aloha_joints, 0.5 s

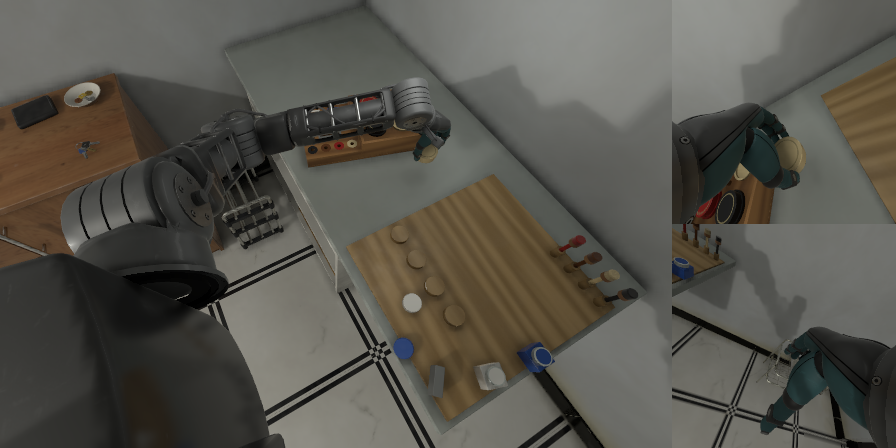R joints -54 54 47 131 58 -57 14, 367 -465 929, 0 0 -100, 100 0 0, 96, tips 15 -12 123, 21 106 124, 4 106 125, -13 107 122. L joints 12 52 -9 99 33 -70 36, 560 471 892, -1 0 -100, -93 -36 1, 51, tips 15 -14 124, 24 -80 125, 6 -80 125, -10 -43 56. Torso joints 358. Base. Head 72 64. Camera 179 59 1501, 14 42 -90, 95 -31 0
[0.214, 0.912, -0.156, 1.733, 0.582, -1.228, 0.622, 0.54, 0.015, -0.014, 0.124, 0.024, -0.080, 0.125, 0.006, -0.080, 0.125, -0.010, -0.043, 0.056, -0.951, 0.948, 0.817, 2.279, 1.016, -0.999, 0.245, 1.00, 0.015, -0.012, 0.123, 0.021, 0.106, 0.124, 0.004, 0.106, 0.125, -0.013, 0.107, 0.122, 0.358, 0.000, 0.000, 0.000, 1.255, 1.117]

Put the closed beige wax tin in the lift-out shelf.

[0.316, 0.923, -0.105, 1.428, 0.561, -1.184, 0.616, 0.38, 0.017, -0.038, 0.120, 0.023, -0.068, 0.124, 0.006, -0.068, 0.123, -0.010, -0.043, 0.055, -0.951, 0.949, 0.817, 2.278, 1.016, -0.999, 0.246, 1.00, 0.015, -0.012, 0.123, 0.021, 0.106, 0.124, 0.004, 0.106, 0.125, -0.013, 0.107, 0.122, 0.358, 0.000, 0.000, 0.000, 1.253, 1.117]
